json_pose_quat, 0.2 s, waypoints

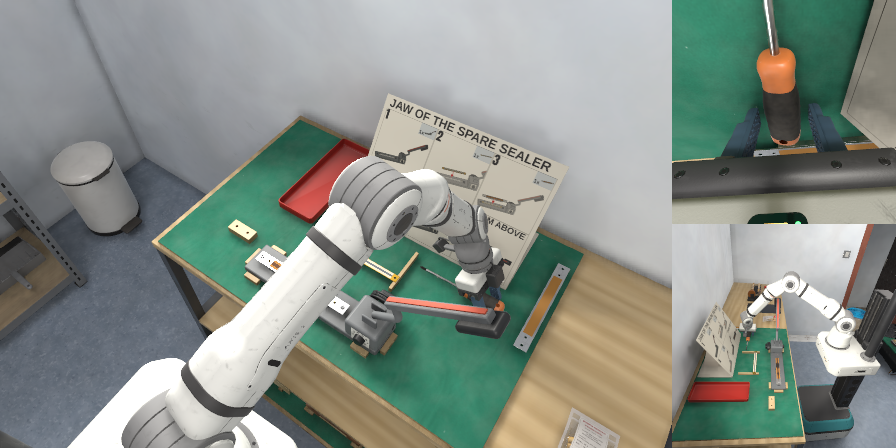R 642 -248 25, -4 -43 -90, 100 -8 0, 50. Base. Camera 31 -288 978, 51 36 -78, 55 -84 -3
{"arm": {"position": [0.642, -0.248, 0.025], "rotation": [0.149, 0.718, 0.661, -0.163], "gripper": 0.050}, "base": [0.000, 0.000, 0.000]}

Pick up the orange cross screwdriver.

{"arm": {"rotation": [0.149, 0.716, 0.663, -0.163], "gripper": 0.015}}
